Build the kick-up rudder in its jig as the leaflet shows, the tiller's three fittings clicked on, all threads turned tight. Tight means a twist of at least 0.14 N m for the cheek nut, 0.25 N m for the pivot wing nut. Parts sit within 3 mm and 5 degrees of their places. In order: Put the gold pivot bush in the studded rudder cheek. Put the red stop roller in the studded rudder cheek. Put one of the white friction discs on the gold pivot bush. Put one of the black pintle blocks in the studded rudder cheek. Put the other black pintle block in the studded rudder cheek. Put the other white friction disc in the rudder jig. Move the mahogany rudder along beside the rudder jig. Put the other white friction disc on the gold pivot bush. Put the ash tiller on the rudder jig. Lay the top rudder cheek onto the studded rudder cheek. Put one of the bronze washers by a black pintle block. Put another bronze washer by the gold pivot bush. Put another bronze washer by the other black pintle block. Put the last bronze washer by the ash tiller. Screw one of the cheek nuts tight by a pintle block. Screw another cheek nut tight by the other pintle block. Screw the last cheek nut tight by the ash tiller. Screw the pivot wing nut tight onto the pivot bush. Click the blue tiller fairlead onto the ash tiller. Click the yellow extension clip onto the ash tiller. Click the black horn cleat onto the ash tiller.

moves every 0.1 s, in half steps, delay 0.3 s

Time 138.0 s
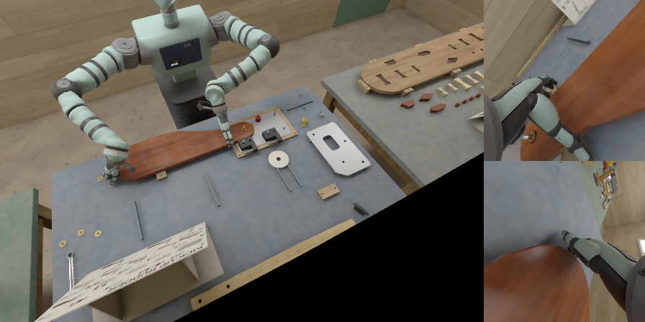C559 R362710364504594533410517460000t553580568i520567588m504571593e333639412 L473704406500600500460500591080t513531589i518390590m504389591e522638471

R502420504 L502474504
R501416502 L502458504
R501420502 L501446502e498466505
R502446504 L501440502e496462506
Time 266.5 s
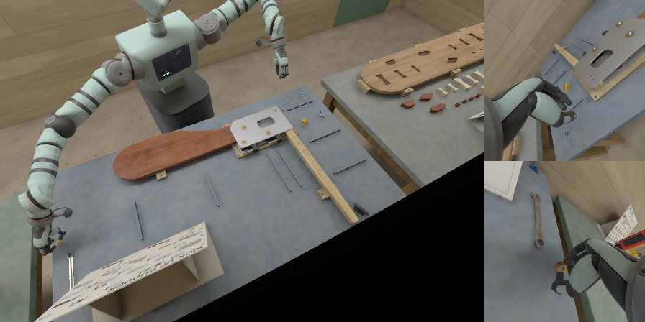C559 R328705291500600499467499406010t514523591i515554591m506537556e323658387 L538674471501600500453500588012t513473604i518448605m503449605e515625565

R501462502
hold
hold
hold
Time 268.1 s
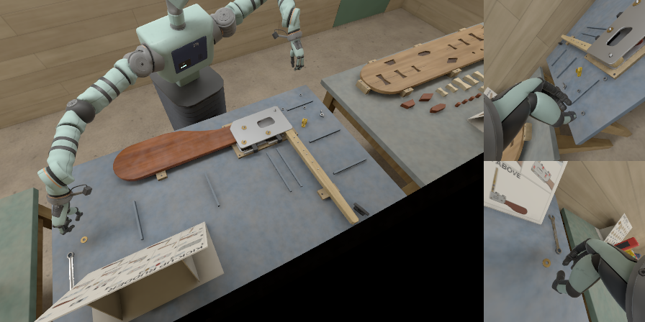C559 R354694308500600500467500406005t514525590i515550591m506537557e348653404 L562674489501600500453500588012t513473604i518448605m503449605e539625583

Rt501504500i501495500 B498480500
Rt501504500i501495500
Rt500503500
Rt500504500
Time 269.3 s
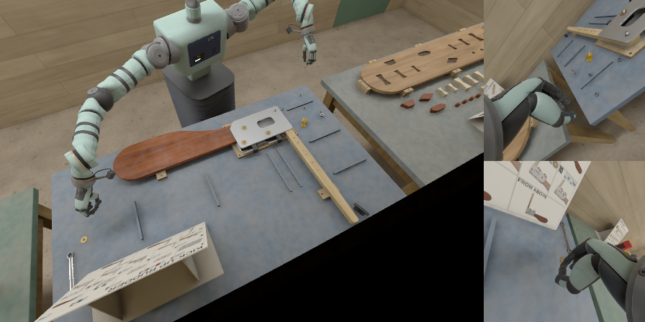C559 R364691315499600499467498405000t515533590i516542591m506537560e356654409 L572675496499600499452501588012t513473604i518448605m503448605e546625588

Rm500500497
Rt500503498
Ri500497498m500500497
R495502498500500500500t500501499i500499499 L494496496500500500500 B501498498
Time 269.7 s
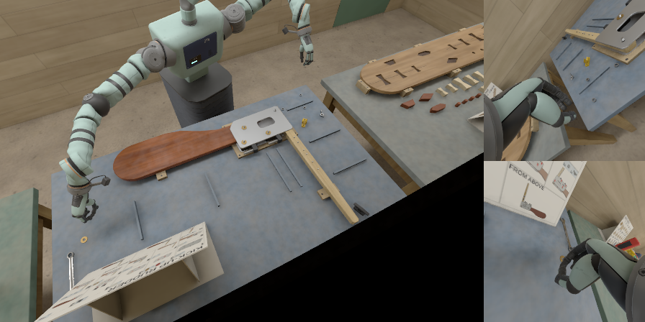C559 R361693313500600499467499406000t515533590i517542591m506537557e355653409 L570674495501600500453501588012t513473604i518448605m503448605e546624588

Rm500500499 B506490490
Rt500501499m500500501 B512478477
Rm500500502 B519466465
B524457456
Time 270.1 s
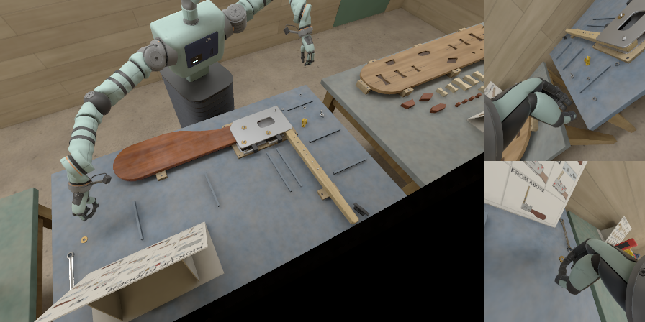C559 R356691313499600499465498406000t515533590i516542591m506537555e353653408 L569674489500600499454501589012t513473604i518448605m503448605e546625585

L491494491 B526451451
B526450450
B525453453
B522461459
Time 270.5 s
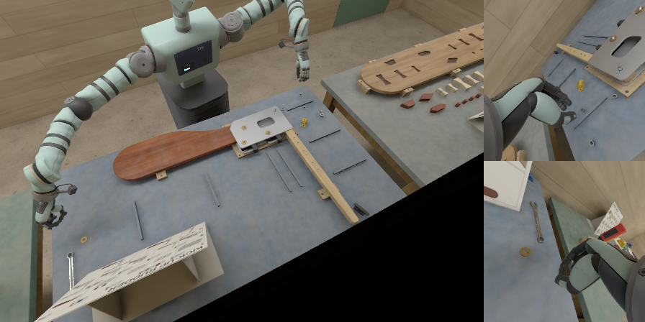C559 R318694302499600500453499412000t515533590i516542591m506537557e331654399 L553675448500600500467500594012t513473604i518448605m503448605e545625550

B516471469
Ri500498499 B509483482
hold
hold
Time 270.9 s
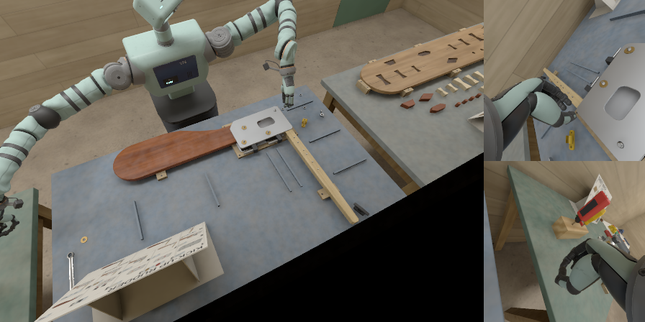C559 R288694300500600500444500417000t515533590i516542591m506537557e307653395 L537674420501600500477500597012t513473604i518448605m503448605e538624518

hold
hold
hold
hold
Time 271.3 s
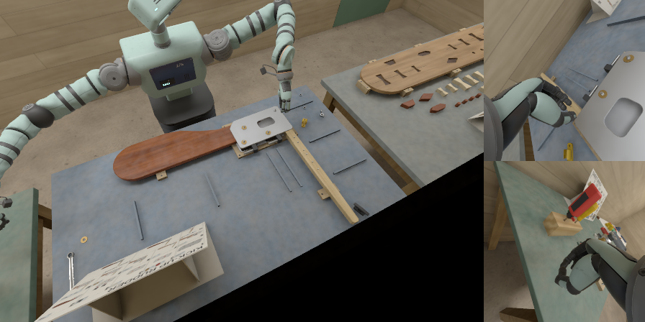C559 R286692301499600499443499418000t515533590i516542591m506537557e305653395 L536674419500600499478501598012t513473604i518448605m503448605e538624515

hold
hold
hold
hold
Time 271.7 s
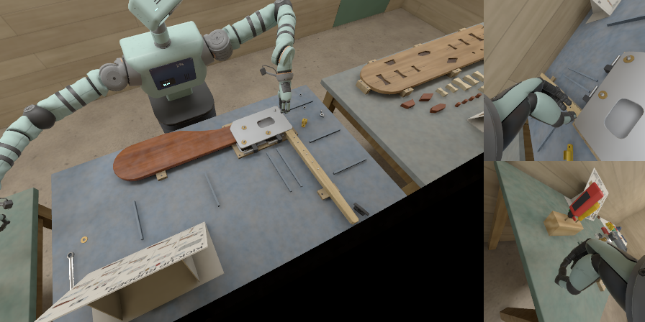C559 R285693300500600500443499418000t515533590i516542591m506537557e305653394 L535674418500600500478500598012t513473604i518448605m503448605e538625515

R529502502500496500500t500501500i500500499m500500501
R560506501500494500500t500495502i499506501m500500502
R581508500500492500500t499489501i498515501m500501503
R597508500499488498500t499487500i498516500m499501503
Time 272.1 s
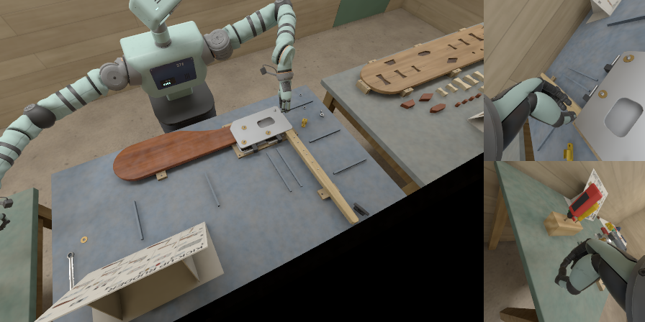C559 R288693300499600499444499417000t515533590i516542591m506537557e305653395 L536674418500600500478500598012t513473604i518448605m503448605e538625515

R604508501499486498500t499489500i498513500m500500502
R604510501502488499500t500495500i499506500m500499503
R604512501502488499500t500498500i500502500
R603510499499488498500
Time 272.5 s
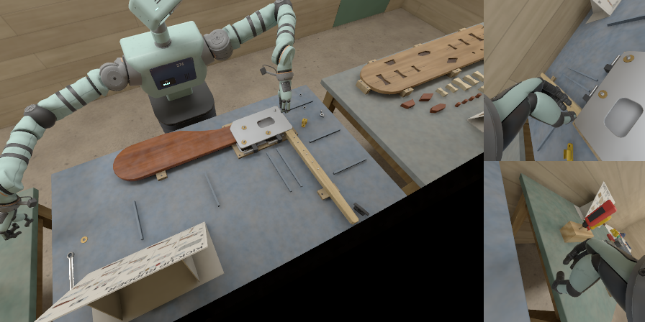C559 R308696300499600499451499413014t514521591i514558591m505538560e305655395 L536674418500600500478500598012t513473604i518448605m503448605e538625515

R603512499501488497500
R599510501501488497500
R582508502499490498500
R562504500500492500500
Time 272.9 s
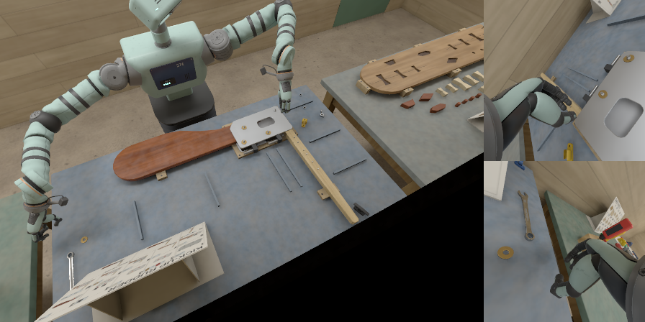C559 R332699300499600500459500409016t514519591i514560592m506537562e310660390 L536674418500600500478500598012t513473604i518448605m503448605e538625515

R534500502
R510498502
hold
hold
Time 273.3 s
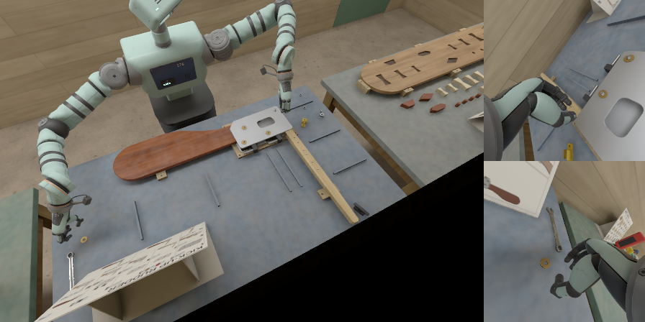C559 R346701300499600500464500407016t514519591i514560592m506537562e315663386 L536674418500600500478500598012t513473604i518448605m503448605e538624515

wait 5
R498498501
hold
hold
hold
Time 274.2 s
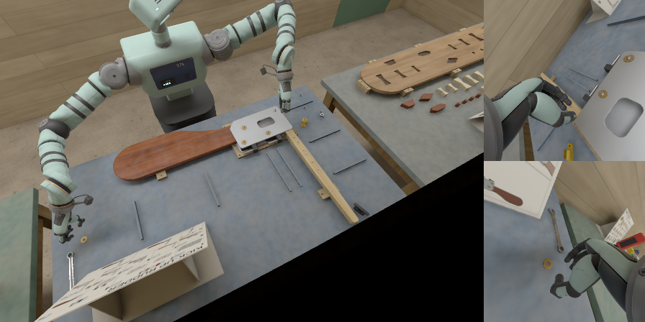C559 R346701300500600500464500407016t514519591i514560592m506537562e316663386 L536674418500600500478500598012t513473604i518448605m503448605e538624515

R502504490
R503514479
R504520476499498498500
R505524482
